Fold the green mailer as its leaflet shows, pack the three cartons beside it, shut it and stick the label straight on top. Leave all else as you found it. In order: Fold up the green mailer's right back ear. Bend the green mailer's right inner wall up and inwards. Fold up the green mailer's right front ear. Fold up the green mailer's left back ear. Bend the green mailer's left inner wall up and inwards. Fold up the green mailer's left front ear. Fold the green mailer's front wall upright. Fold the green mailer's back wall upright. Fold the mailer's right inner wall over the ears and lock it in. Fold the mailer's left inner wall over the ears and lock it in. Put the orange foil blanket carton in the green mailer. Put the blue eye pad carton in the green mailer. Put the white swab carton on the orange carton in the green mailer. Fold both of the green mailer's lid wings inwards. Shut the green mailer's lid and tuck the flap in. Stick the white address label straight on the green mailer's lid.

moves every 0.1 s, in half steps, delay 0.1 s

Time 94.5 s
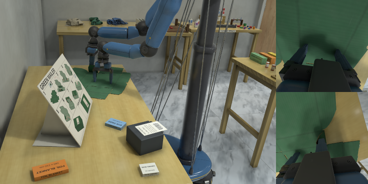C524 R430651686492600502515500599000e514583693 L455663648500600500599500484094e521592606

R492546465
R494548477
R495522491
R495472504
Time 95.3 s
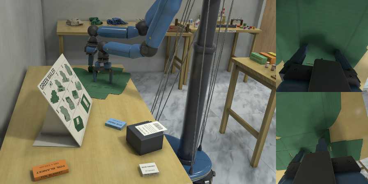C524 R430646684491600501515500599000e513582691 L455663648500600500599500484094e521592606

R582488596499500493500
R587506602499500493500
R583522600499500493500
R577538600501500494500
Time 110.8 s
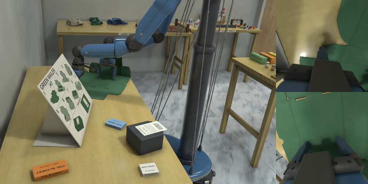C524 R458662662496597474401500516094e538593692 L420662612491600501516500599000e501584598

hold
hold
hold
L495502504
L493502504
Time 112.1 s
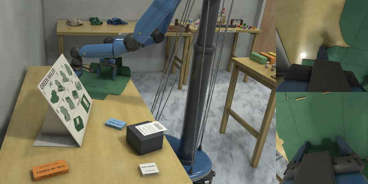C524 R458663662496597474401500516094e538593692 L418664611492600502517499599000e498583597

L500504516
L500504513
L499498508
L500480510
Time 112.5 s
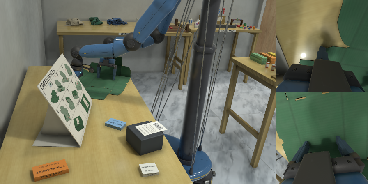C524 R458663662496597475401500516094e538593692 L418664612492600502517500599000e498583598

R505526503500500500500 L500460516
L502450527
L503452539
L507464549
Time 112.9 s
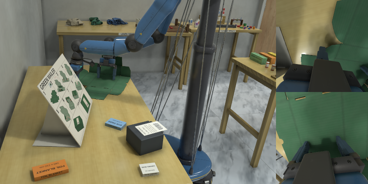C524 R458663662496597475401500516094e538593692 L419654615491600501517500599000e500584599

L507478559
L510494569
L511508576
L506512570
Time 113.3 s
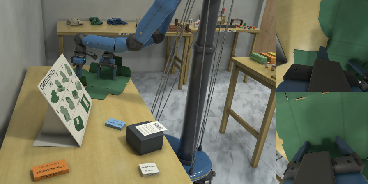C524 R458662662496597474401500516094e537593692 L421649628492600502517500599000e501584603

R507526505 L505520560500500500500
L505532550
L504542543
L503548532
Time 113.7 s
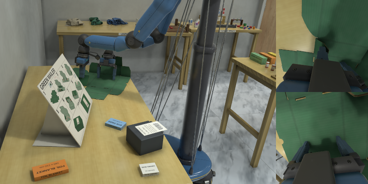C524 R458662662496596474401500516094e538593692 L423654640492600501517500599000e500582609

L501542520
L498498504
L495450491
L492426478
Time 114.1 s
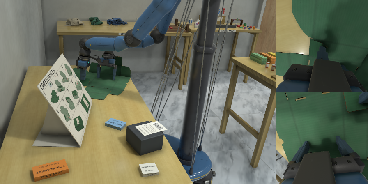C524 R458662662496596474401500516094e538593692 L423655642491600502517500599000e500581610

L495422463
L518444428496500498500
L544474396492500496500
L554498380491500495500
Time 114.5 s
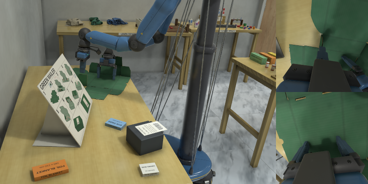C524 R458662662496596474401500516094e538593692 L426643631492600500517501599000e504585605

L555512377489498493500
L553528379489498493500
L550542381491500495500
L547556387491500495500
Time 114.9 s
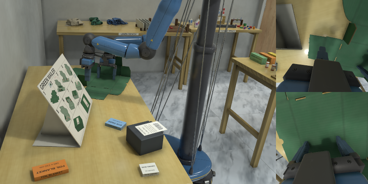C524 R458662662496597474401500516094e538593692 L439646604495600494516507598000e518592595

L543566398489500496500
L528566430492500496500
L512558464493500498500
L503536487
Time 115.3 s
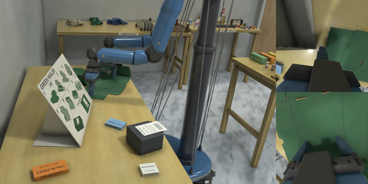C524 R458662662496597474401500516094e538593692 L446660585497599488517512598000e527595590

hold
L497502500499500498500
hold
hold
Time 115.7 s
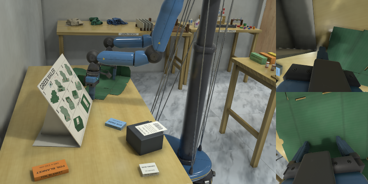C524 R458662662496596474401500516094e538593692 L447663584498599486517514598000e527595590

L498506504
L499510508
L500510513
L500504516
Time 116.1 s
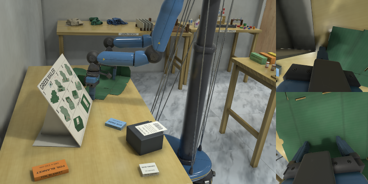C524 R458662662496597474401500516094e538593692 L447664585498599486517514598000e527595590

L499502514
L498498507
L498478507
L497458513501500502500
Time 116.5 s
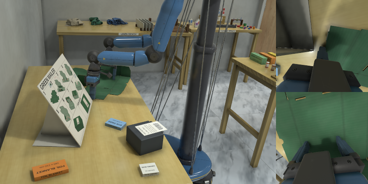C524 R458663662496597474401500516094e538593692 L448663586498599486517514598000e527595591

L500448526503500503500
L502448540505502506500
L503460551511502504500
L507476562518500500500
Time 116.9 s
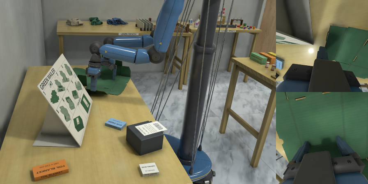C524 R458663662496597475401500516094e538593692 L449650592494599489516512598000e530595591

L508494573520500499500
L509512580519502498500
L508520566512500495500
L506530545505500493500
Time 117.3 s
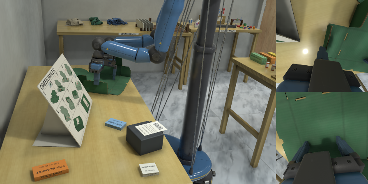C524 R458662662496597474401500516094e538593692 L451650606495600500517501599000e531596592

L498546510501500494500
L493556479499500493500
L492554465
L491546466499500498500
